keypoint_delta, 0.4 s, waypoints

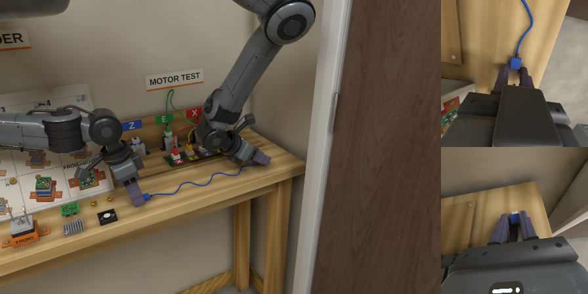R 116 458 857, 71 57 41, 49 0 -87, 27. L -225 464 670, 19 98 9, 47 -1 -88, 27. Base. Camera 479, -1 44 90, 100 2 0

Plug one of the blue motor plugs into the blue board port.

R504502502512501477486501524 L499501500487501524512501477 B500500500
